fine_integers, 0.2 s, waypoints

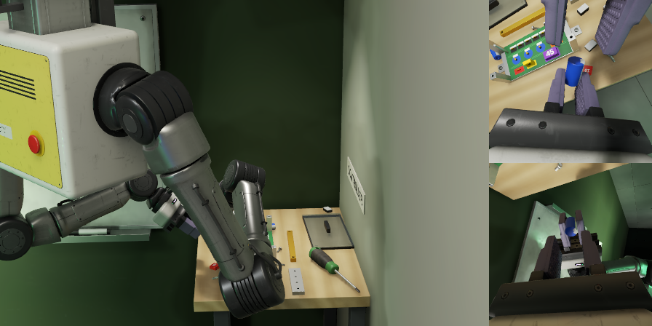R 378 4 142, 5 70 -71, -89 -28 -35, 30. L 380 52 92, 45 -65 -61, -89 -28 -36, 17. Base. Camera -758 -1237 884, 67 66 -34, 70 -72 -2
37793,361,14249,-20341,12947,4670,3018,38017,5167,9245,19930,-17314,12567,1712,0,0,0

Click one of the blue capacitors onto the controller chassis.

37777,819,13796,-20311,12958,4722,3018,38030,5159,9225,19925,-17341,12553,1124,10,1,-3
